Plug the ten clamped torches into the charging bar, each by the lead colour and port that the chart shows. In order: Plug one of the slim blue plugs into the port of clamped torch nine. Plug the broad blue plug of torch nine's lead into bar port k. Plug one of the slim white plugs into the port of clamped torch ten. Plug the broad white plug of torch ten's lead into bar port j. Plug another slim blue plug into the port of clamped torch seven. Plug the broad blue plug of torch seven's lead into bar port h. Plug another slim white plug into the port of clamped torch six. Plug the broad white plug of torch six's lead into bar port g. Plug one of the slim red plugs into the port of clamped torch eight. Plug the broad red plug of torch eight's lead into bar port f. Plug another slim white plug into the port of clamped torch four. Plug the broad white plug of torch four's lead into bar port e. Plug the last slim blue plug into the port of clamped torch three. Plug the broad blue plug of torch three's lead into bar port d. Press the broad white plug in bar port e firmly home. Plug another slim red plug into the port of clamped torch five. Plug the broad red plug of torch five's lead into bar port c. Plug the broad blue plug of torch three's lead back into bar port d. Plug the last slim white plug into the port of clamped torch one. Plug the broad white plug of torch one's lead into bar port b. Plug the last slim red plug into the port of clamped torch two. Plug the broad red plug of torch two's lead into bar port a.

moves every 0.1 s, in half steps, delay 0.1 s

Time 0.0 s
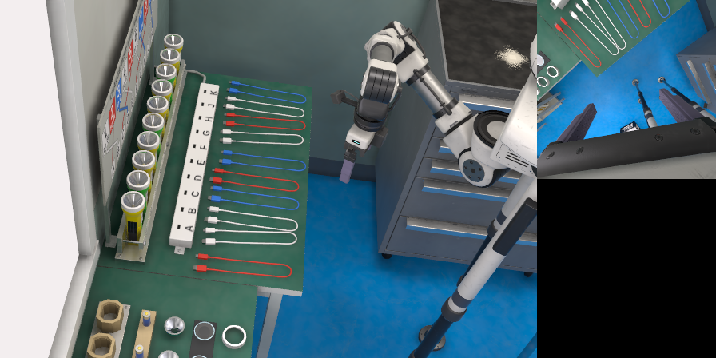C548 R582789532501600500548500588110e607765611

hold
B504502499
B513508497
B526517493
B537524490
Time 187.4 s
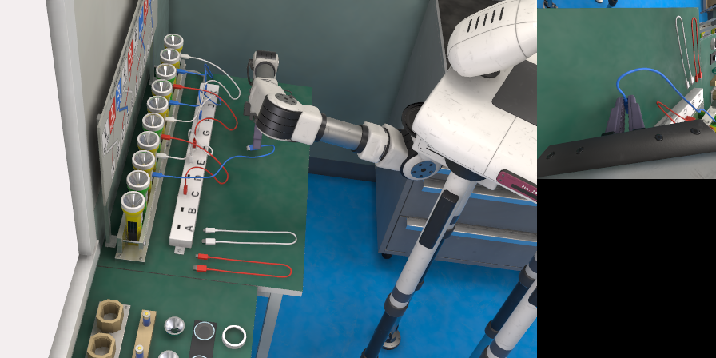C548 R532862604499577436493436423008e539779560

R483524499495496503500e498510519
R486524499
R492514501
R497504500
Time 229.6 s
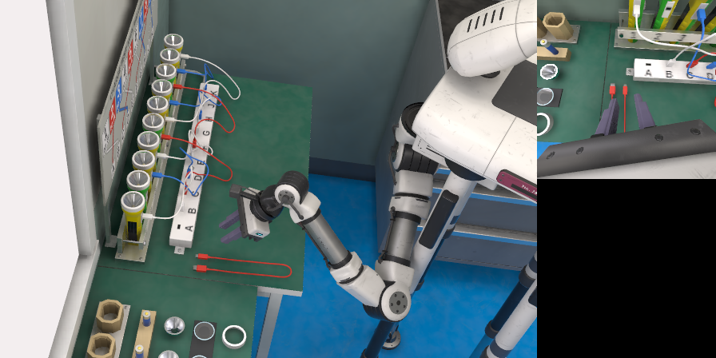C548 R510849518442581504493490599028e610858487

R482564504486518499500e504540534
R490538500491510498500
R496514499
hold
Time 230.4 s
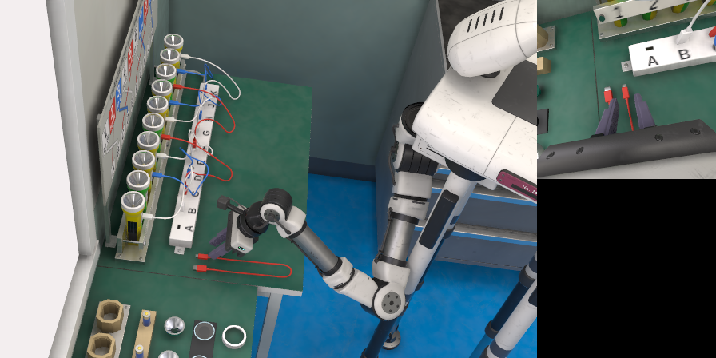C548 R506861518443582503504499600028e611863491

R479522501e498494496
R483520499
R487520500
R490518500
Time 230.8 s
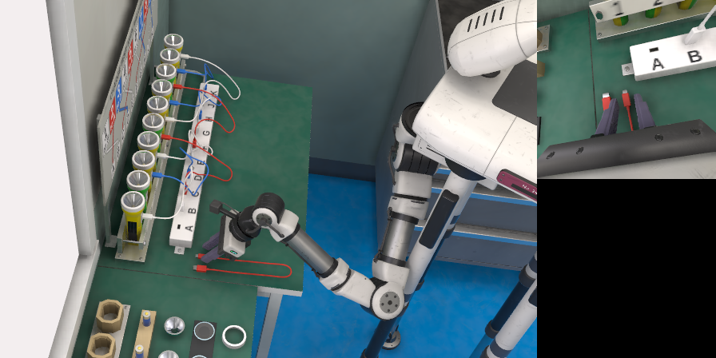C548 R502866518443582503504500600028e610863491

hold
hold
R500500500500500500472
hold
hold
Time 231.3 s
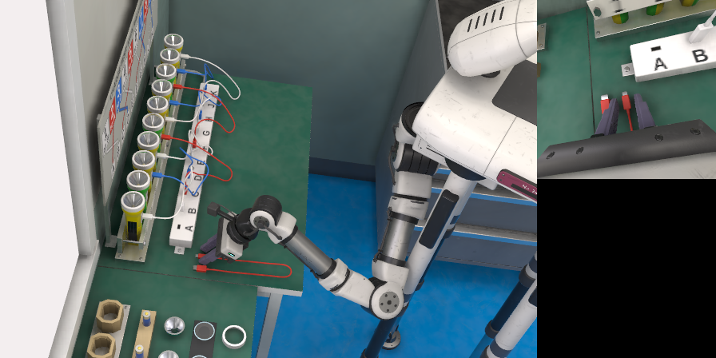C548 R501867518443582503504500600028e610863492

hold
hold
hold
R500498500
R501482498e499480482
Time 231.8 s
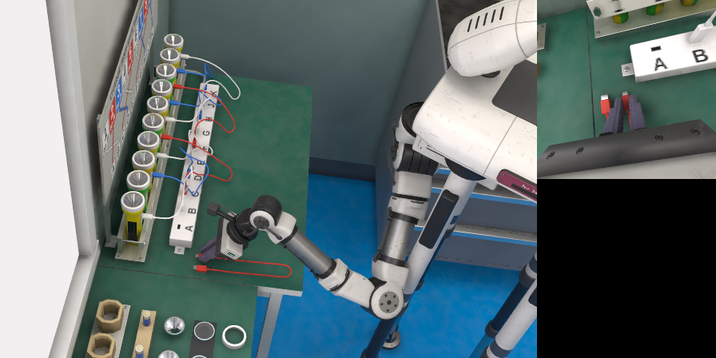C548 R501867518443582503504500600011e610863492

R503468500e497458465
R504464501e498448460
R504468501e500450464
R503480500e502468478
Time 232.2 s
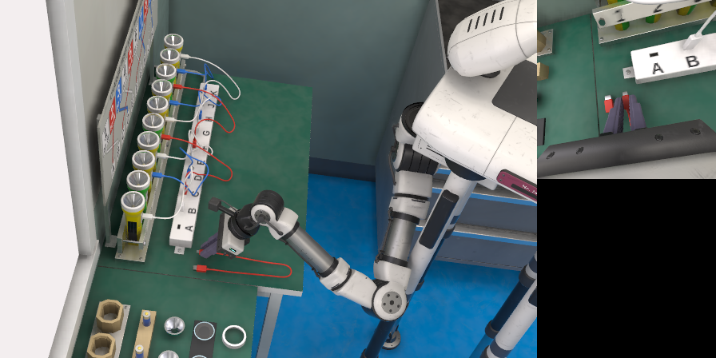C548 R502861518443582503504500600011e610853484

hold
hold
hold
R498474503
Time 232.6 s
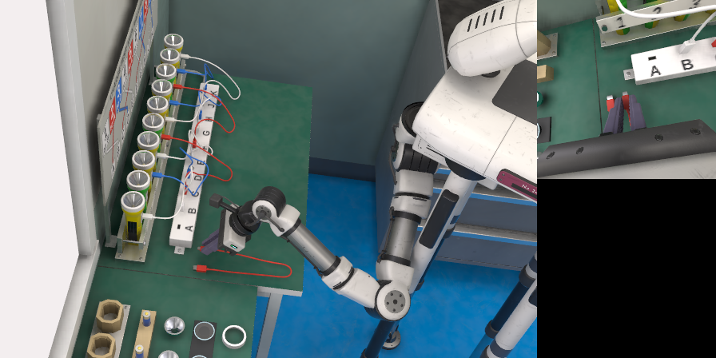C548 R502859518443582503504500600011e610852483

R495448506
R493422512500502500500
R486406517e447444484
R471408533500504500500e429440493
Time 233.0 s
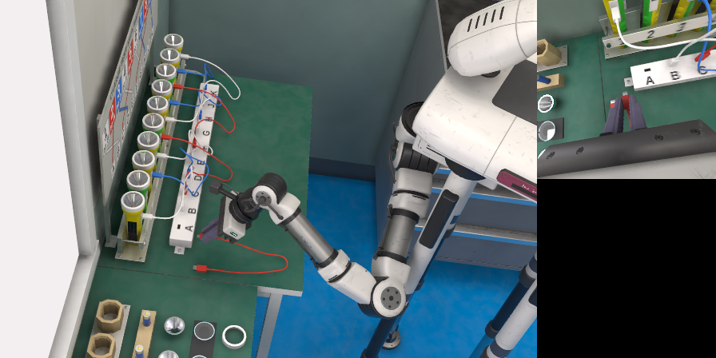C548 R500844520443582503505499600011e601842479

R452426551e418440504
R435454563500502500500e412450518
R427480567500502503500e415466530
R423510562500502503500e429486536
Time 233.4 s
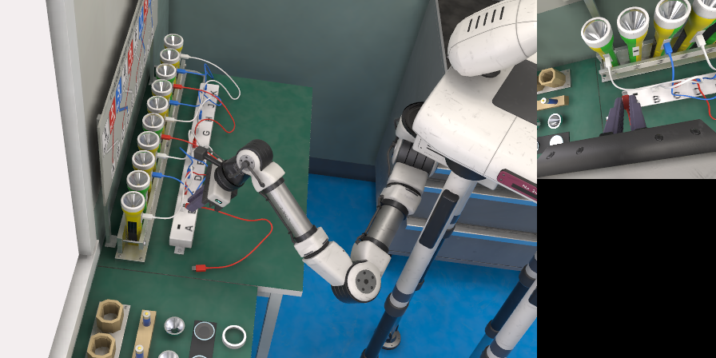C548 R490833531443582505507499600011e587832481

R425530550e444500535
R438534530500502500500
R456528511
R477516500
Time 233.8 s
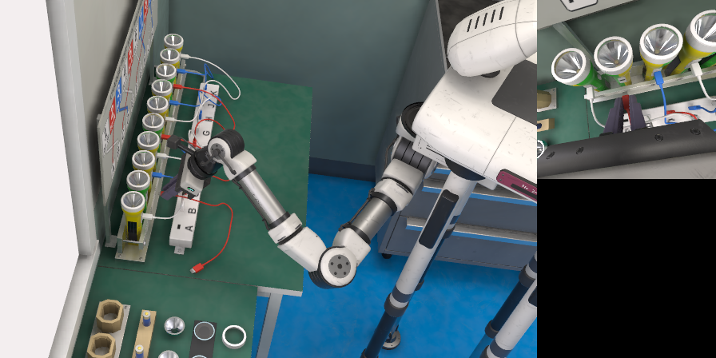C548 R474839541444582505509499600011e573830489

R493506499
hold
hold
hold
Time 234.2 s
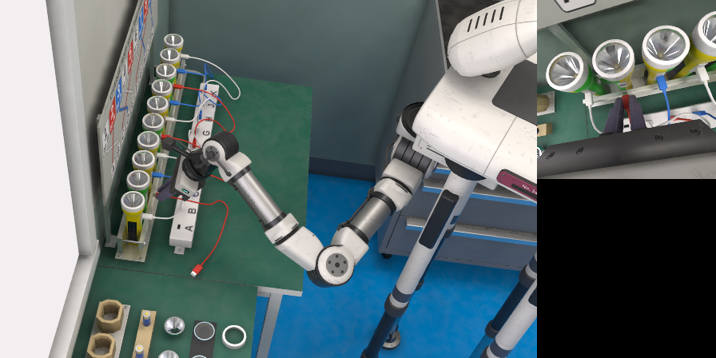C548 R473839541443582505509499600011e573830489

hold
hold
hold
hold
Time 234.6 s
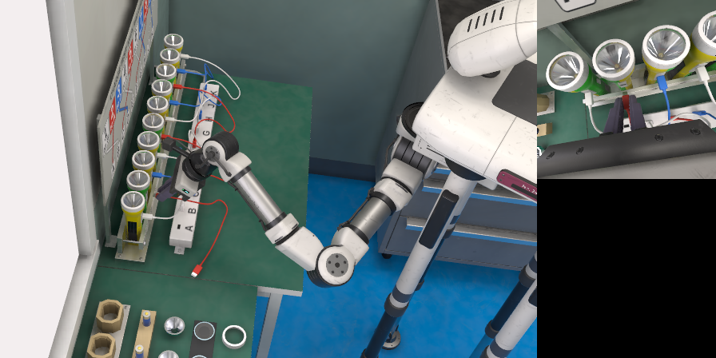C548 R473839541443582505509499600011e573830489

hold
hold
hold
R496500499
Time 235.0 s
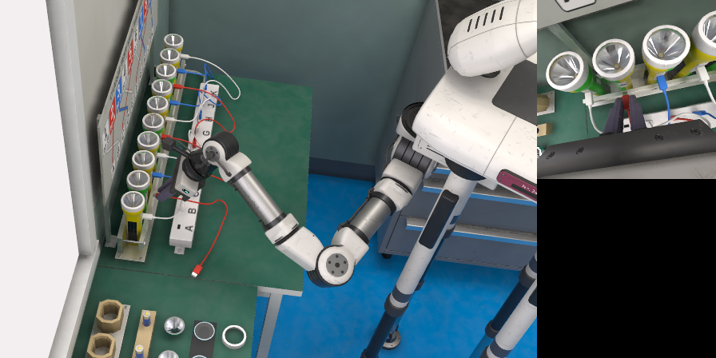C548 R473839541443582505509499600011e573830489

R492500501500500503500
R489500501
R490502500
R490500500
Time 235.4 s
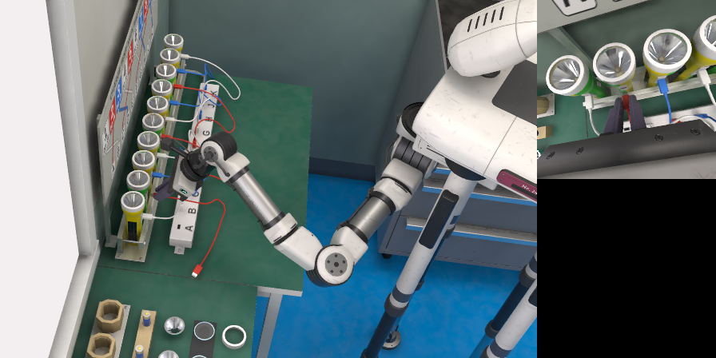C548 R471840541442581506509499600011e572830490

R489500501
R489500501
R489500501
R488500503
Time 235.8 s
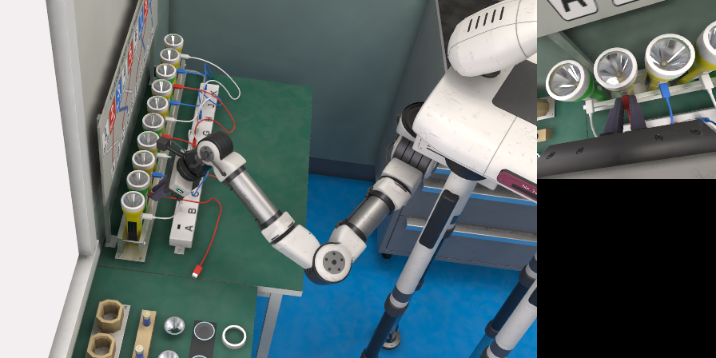C548 R469840541443582505509499600011e571829491

R486502502
R485502503
R485502503
R488502503
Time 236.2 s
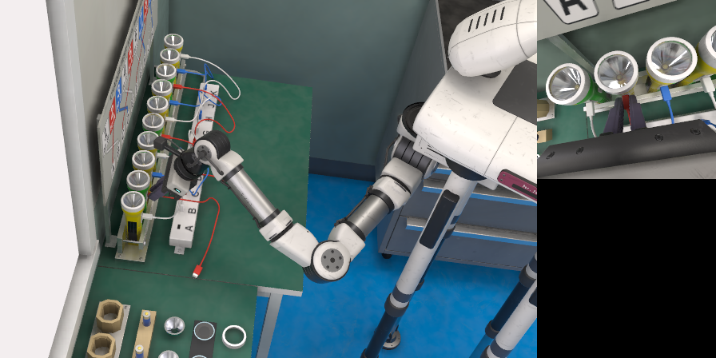C548 R468840541443582505508500600011e570829491

R492502501
R497500500
R503500500
hold
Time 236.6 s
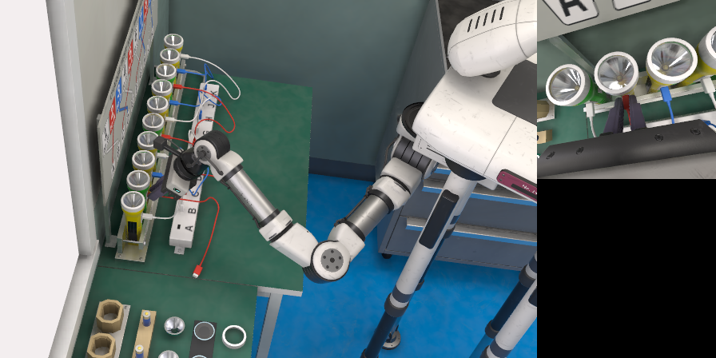C548 R468840541442582505508499600011e570829491

R503500500
hold
hold
R503500500500500500513
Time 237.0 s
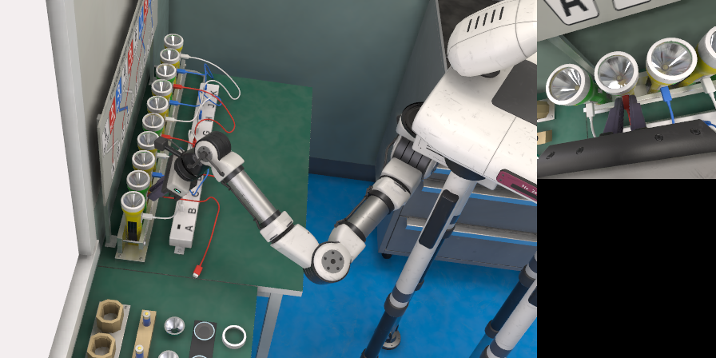C548 R468840541442581506509499600011e570829491

hold
hold
hold
hold
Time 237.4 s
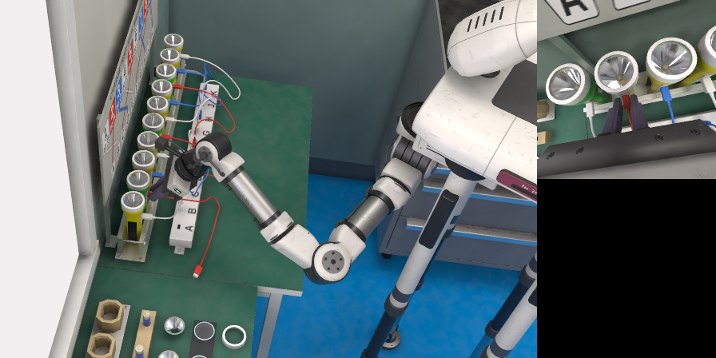C548 R469840541442581506509499600024e571829491

hold
R507490501
R518472499
R534466486501486496506e503488492
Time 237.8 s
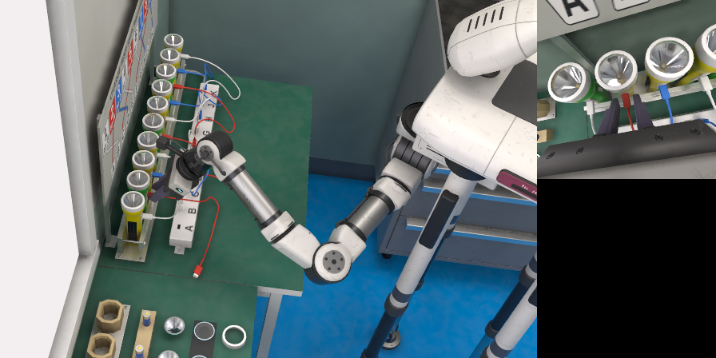C548 R470837541442581505508499600024e571828490

R552476470501464488500e503486492
R563498453501442486500e507478488
R565516440498424486500e514450476
R565528434495414491500e523422465
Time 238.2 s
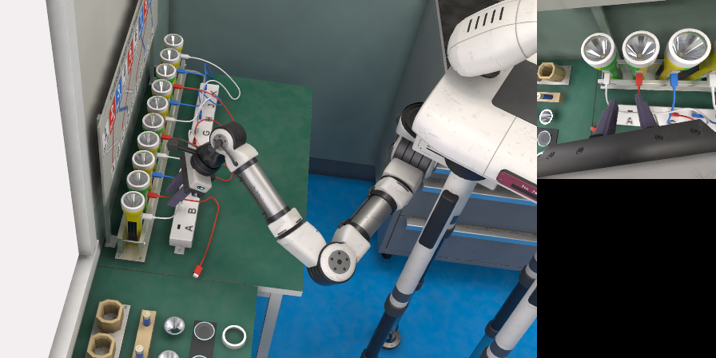C548 R481835533449585489476499597030e572826488

R564530431491412498500e523404467
R563536433488414506500e517400478
R561544439483418512500e511406489
R548558452483430515500e498422503
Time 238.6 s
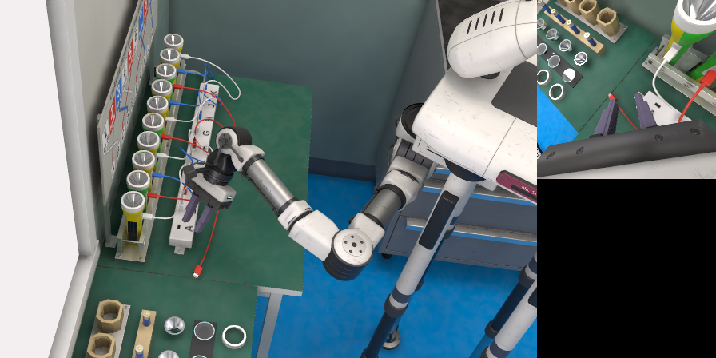C548 R497844517470581450418504557030e578802481

R527574473486450514500e479444517
R511576486491468511500e471464523
R504558495495480506500e477474520
R503534500498490503500e484484513
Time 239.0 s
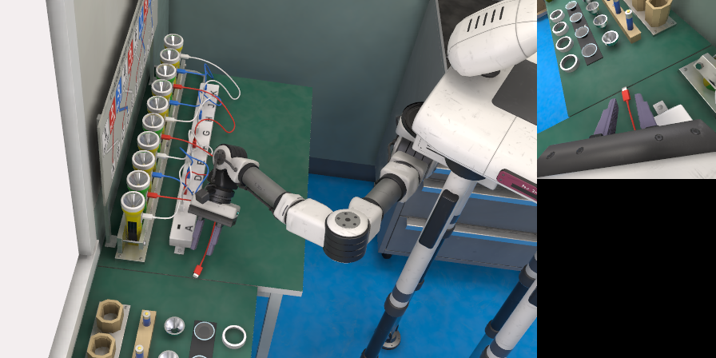C548 R500859513479575437405500531030e573792485

hold
hold
hold
R496510489
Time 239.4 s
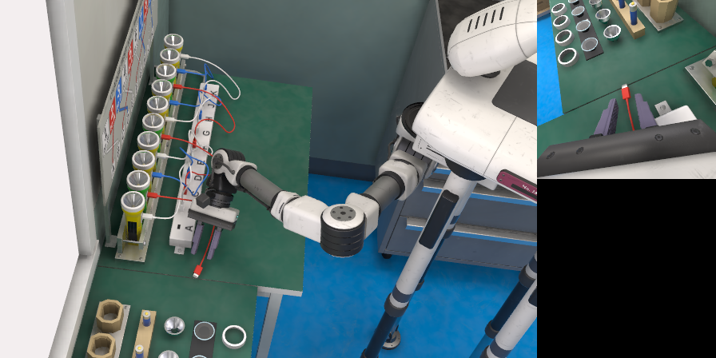C548 R501860513479574436405500530030e572792486

R495520478
R496524476501502498500
R496522482
R496518486
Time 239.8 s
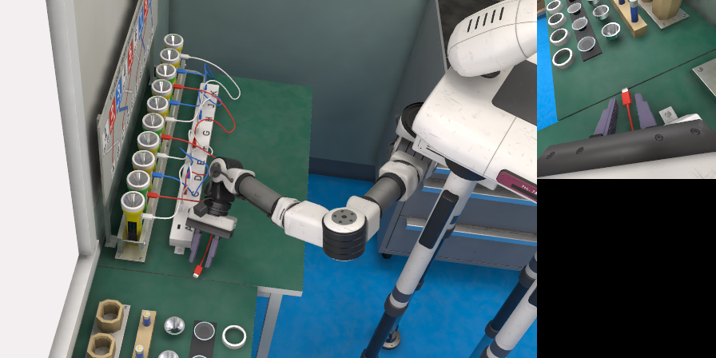C548 R500865509480575437405500531030e573793485

R497516488
R498510493
R500504497
hold
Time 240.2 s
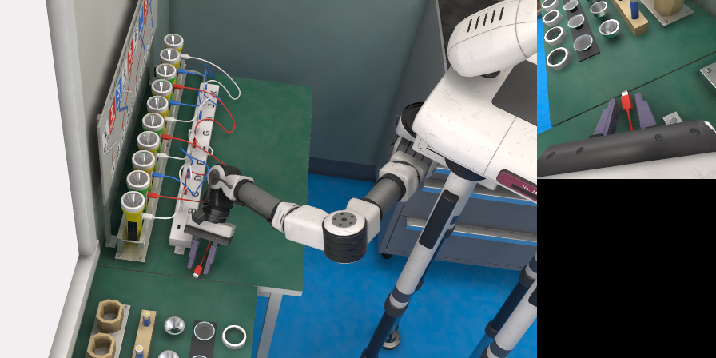C548 R499867507479575437405500531030e574795484

R500500500500500500470
hold
hold
hold
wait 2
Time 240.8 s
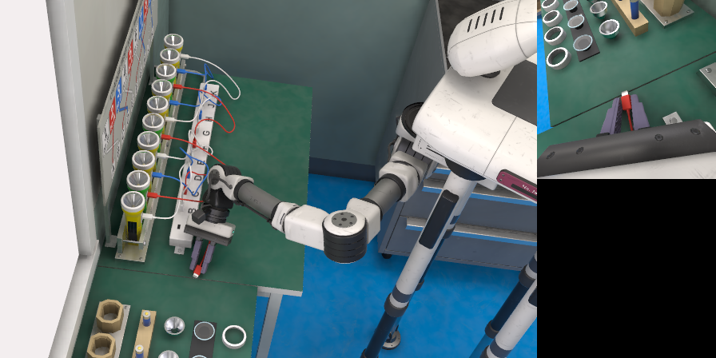C548 R499867507479575437405500531017e574795484

R500498500
R500484503
R502468504
R502462504
R500466503
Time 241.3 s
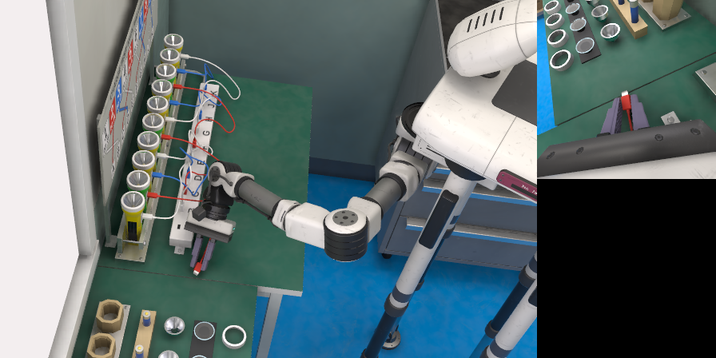C548 R499863507479575437405500531017e574791484

R500482503
hold
hold
hold
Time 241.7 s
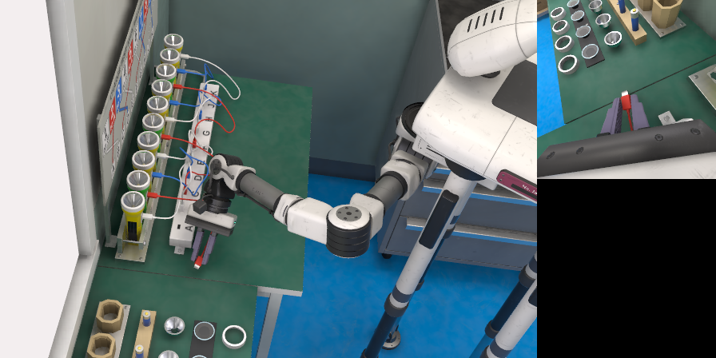C548 R499859508479575437405500531017e574790484

R498478506511494511500
R494458513526484525500e533506478
R490452523542474538500e546524467
R484458533556466549500
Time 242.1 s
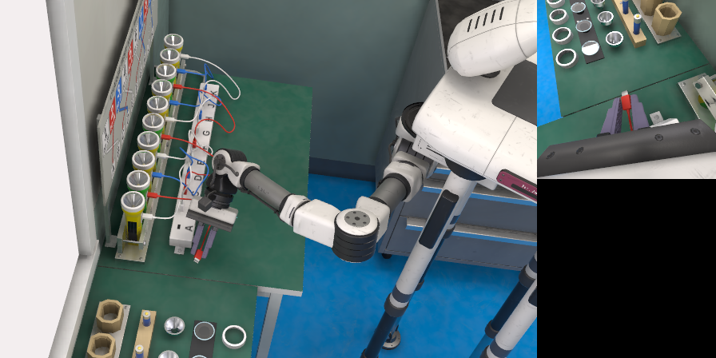C548 R498852511473581449404479518017e580792480

R481474541566460549500
R478490547571456546500
R477496548576454542500
R477496548577456538500
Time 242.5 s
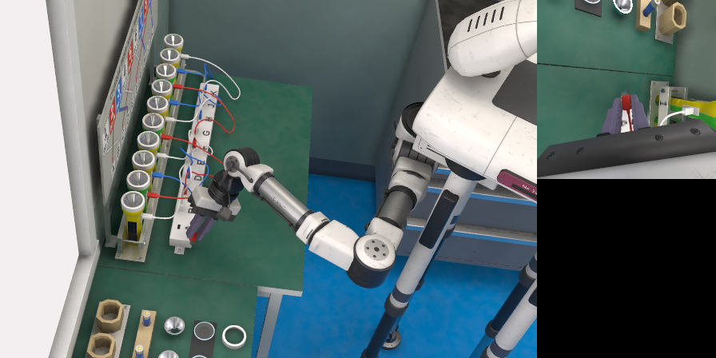C548 R494848519457587478416452475017e588803475

R478494547579456532500e536616503
R478496547584458526500e536622513
R477504545585460518500e533618523
R478510541580464515500
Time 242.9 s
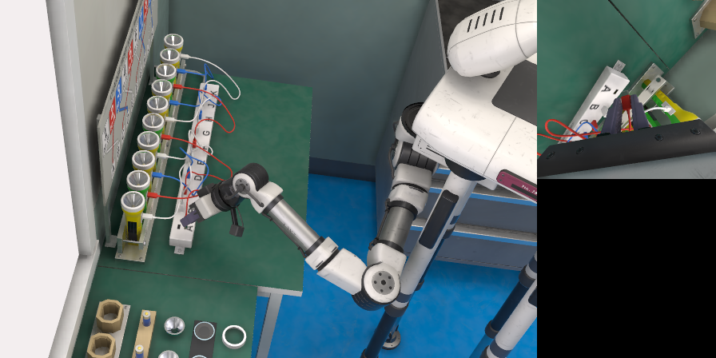C548 R489847531439577517446475419017e598833477

R480524525559476509500
R487532510535488504500
R493524502516494502500
hold
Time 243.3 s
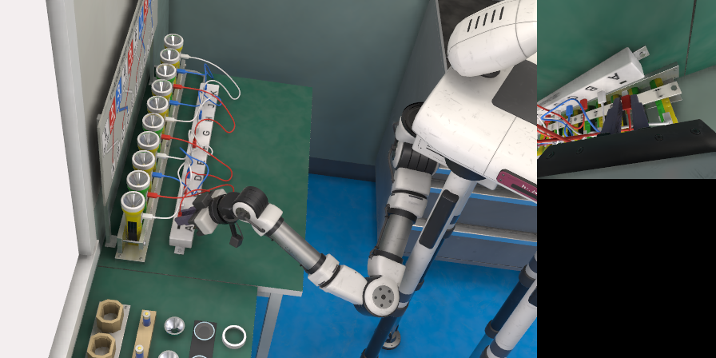C548 R486852534432566532458500409017e603848482

hold
hold
hold
hold
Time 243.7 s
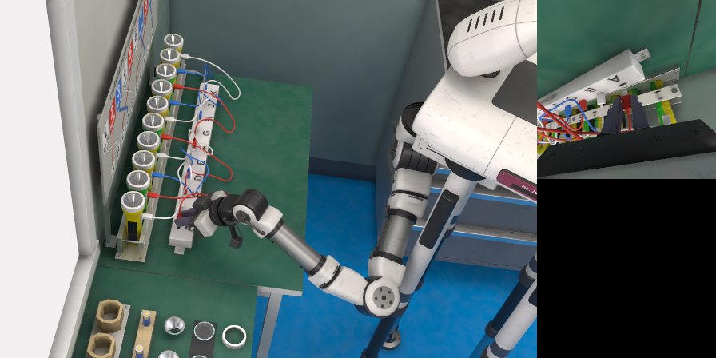C548 R486852534432566532458500409017e603848482

hold
hold
hold
R500504500
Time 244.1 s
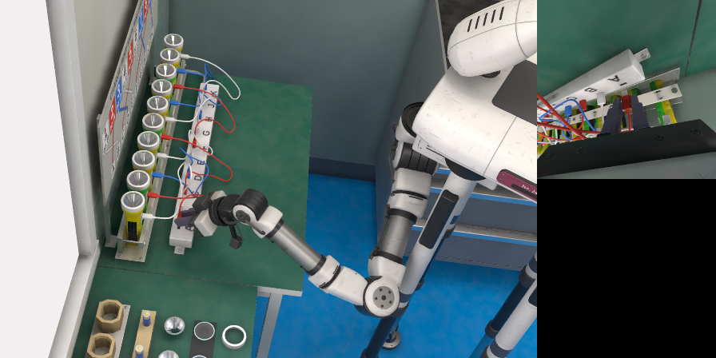C548 R486852534432566532458500409017e603848482

R500508500
R500510500
R500512500
R499512502
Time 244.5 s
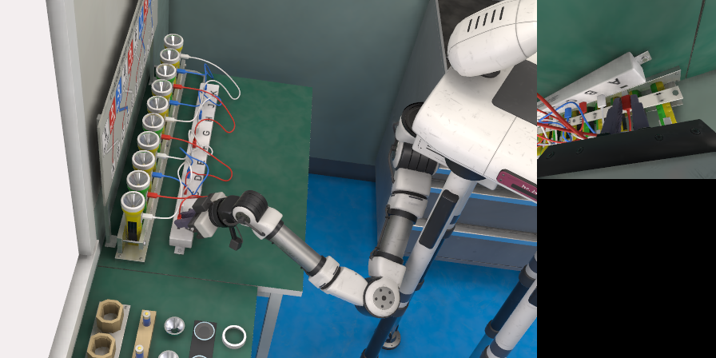C548 R486855534432566532458500409017e603849483

R499512502
R502514501
R500514500
R499516502
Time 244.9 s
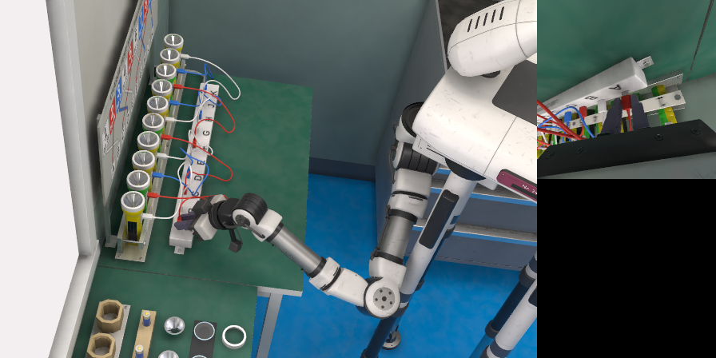C548 R486857535432566532458500409017e604851484

R499520502
R499522502
R499522502498500496500
hold
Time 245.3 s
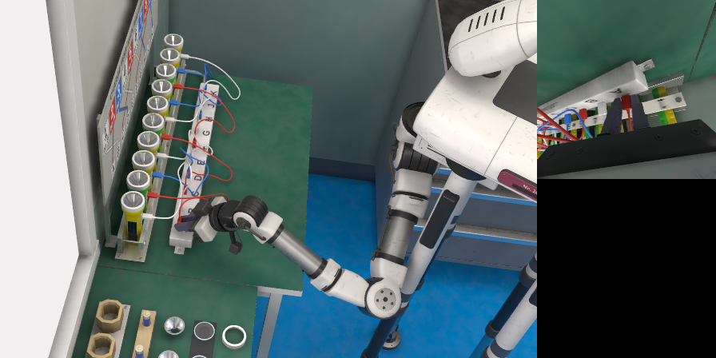C548 R486858535431565532458500409017e605852484

hold
R500504500
R500498500
R500496500
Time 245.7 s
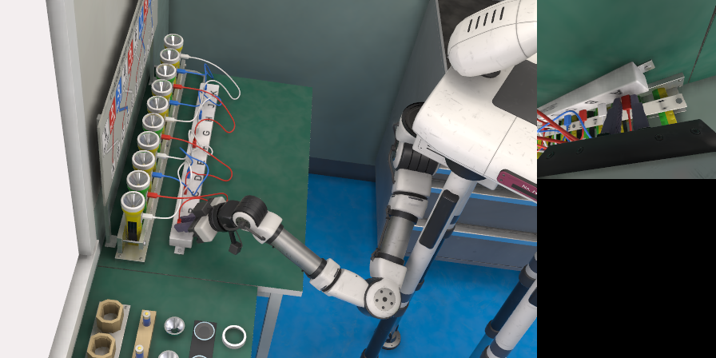C548 R486858535432566532458500409017e605852484

hold
hold
R503496500500500500513
hold
hold
